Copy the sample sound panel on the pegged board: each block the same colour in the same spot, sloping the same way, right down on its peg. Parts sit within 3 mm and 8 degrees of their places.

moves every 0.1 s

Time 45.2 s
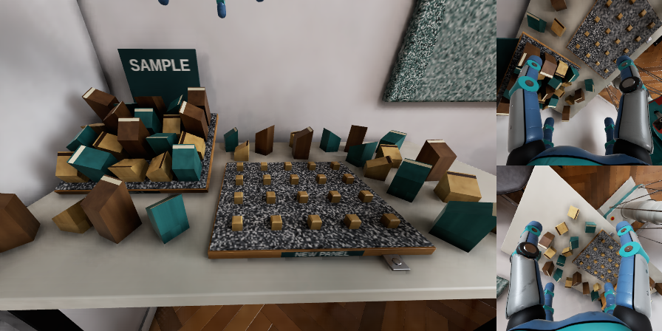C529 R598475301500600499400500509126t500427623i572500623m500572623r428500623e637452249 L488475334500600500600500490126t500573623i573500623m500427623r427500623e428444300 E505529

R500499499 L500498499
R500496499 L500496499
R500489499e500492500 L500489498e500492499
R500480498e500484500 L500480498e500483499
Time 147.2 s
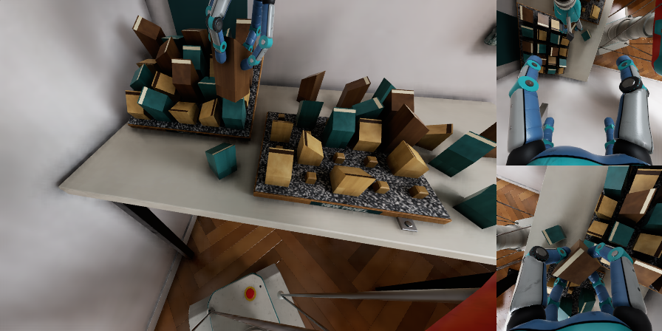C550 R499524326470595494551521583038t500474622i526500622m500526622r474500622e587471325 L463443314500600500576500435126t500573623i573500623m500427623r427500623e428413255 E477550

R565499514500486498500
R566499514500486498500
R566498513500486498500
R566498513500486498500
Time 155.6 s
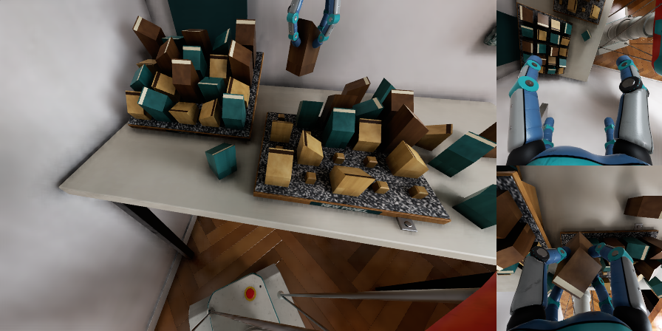C550 R531525352500600500549500413038t500475622i526500622m500526623r475500622e597467322 L463443314500600500576500435126t500573623i573500623m500427623r427500623e428413255 E477550

R485504479500543501500e494503502
R486513480500541501500e494505502
R489530484500534500500
R492542489499523500500r526500487
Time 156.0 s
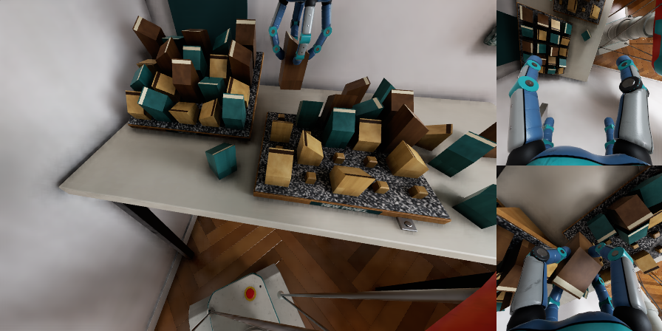C550 R525532344500600500494500400038t500475622i526500622m500526623r475500622e593470323 L463443314500600500576500435126t500573623i573500623m500427623r427500623e428413255 E477550

R496539494500512500500
R499526498500504500500
R500512499
R500504499
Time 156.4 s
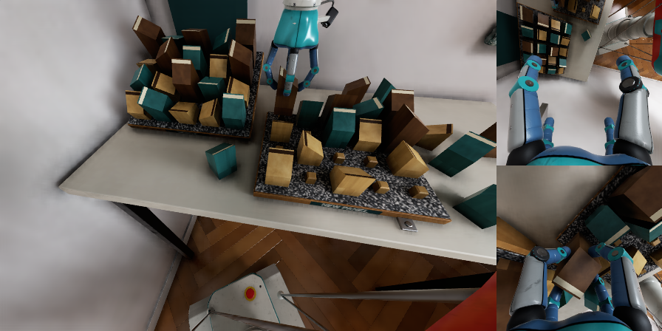C550 R523545342500600499483499401038t500475622i526500622m500526623r475500622e592477323 L463443314500600500576500435126t500573623i573500623m500427623r427500623e428413255 E477550

hold
R501499499
hold
hold
hold
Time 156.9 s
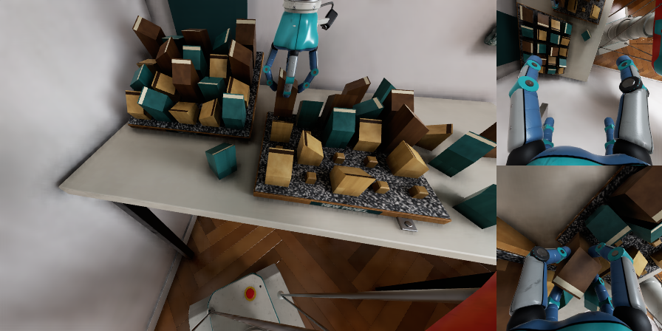C550 R524545342500600499483499401038t500475622i526500622m500526623r475500622e592477323 L463443314500600500576500435126t500573623i573500623m500427623r427500623e428413255 E477550

R500502500
R500507501
R501509500
R501508499
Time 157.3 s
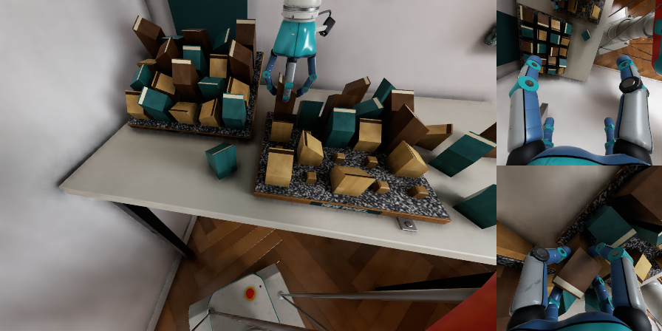C550 R524548343500600499483499401038t500475622i526500622m500526623r475500622e591478323 L463443314500600500576500435126t500573623i573500623m500427623r427500623e428413255 E477550

R500508499
R500509499
R500508500
R500505500
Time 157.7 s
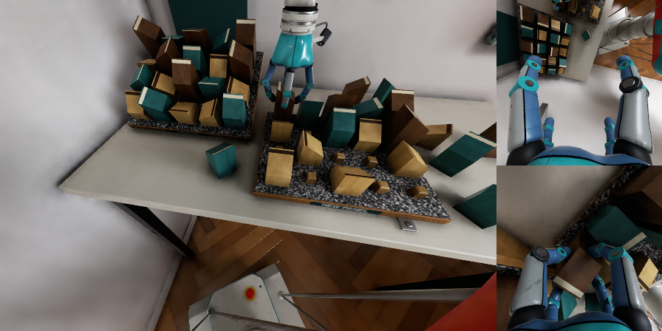C550 R524552343500600499484499401038t500475622i526500622m500526623r475500622e591481323 L463443314500600500576500435126t500573623i573500623m500427623r427500623e428413255 E477550

hold
R501500499
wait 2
Rt500510497i486501495m500485495r514501495
R501499499t500501500i499500500m500499500r501500500
R501498499t500498500i501500500m500501500r499500500
R501497499t500498500i503500500m500503500r498500500
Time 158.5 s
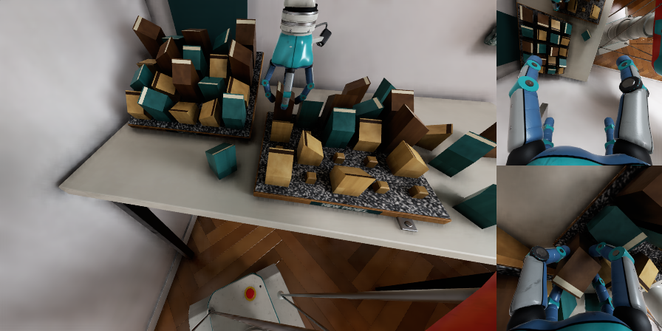C550 R524552343500600499484499401042t500472623i528500623m500528623r473500623e591481323 L463443314500600500576500435126t500573623i573500623m500427623r427500623e428413255 E477550

R500490499t500497500i503500500m500503500r497500500
R501481499t500496500i505500500m500505500r495500500
R504468500t500496500r495500500
R508460502t500497500
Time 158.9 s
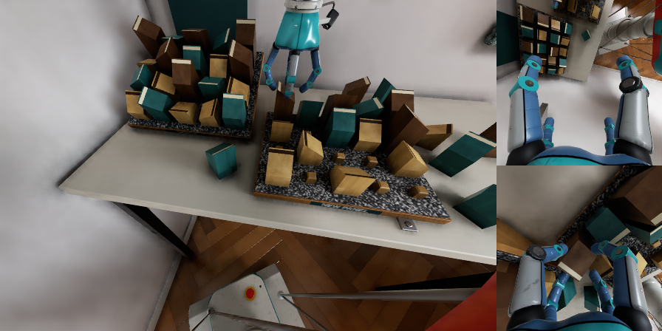C550 R525543343500600500483500401050t500468623i532500623m500532623r468500623e592477323 L463443314500600500576500435126t500573623i573500623m500427623r427500623e428413255 E477550

R519468507500501500500
R529482510500502500500
R529492509
R521497506
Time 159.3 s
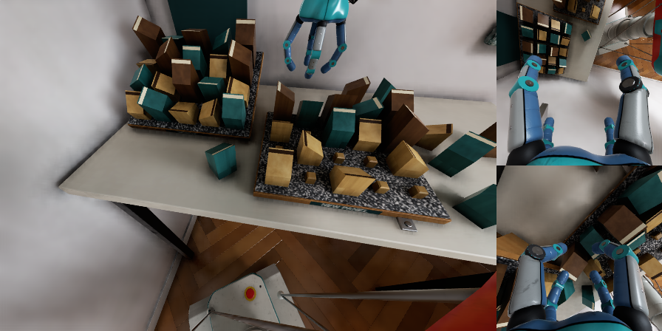C550 R535536347500600500482500402052t500467623i533500623m500533623r467500623e600471320 L463443314500600500576500435126t500573623i573500623m500427623r427500623e428413255 E477550

R510499503
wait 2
R501498499
Rt500499500m500501500r499500500
Rt500494502i510500502m500506502r491500502
